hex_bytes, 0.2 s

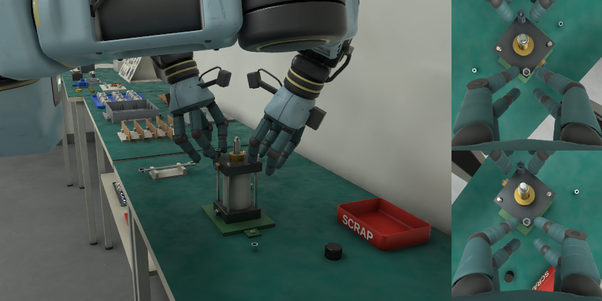R 69 235 720, -36 91 20, 49 0 87, 20, tips 18 -18 131, 19 18 131, -19 18 131, -19 -18 131. L -33 234 768, 31 93 -18, -49 0 -87, 19, tips 18 18 131, 19 -18 131, -19 -18 131, -19 18 131. Base. Camera 359, 0 29 96, 100 1 0

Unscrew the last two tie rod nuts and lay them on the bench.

81379C8085BA7FECF2DFE80D8408008007CC8018007BC7FF80083C7FF81578B8075F980ED03E068007CD8008008418018008317FE8007BC7FF800800800
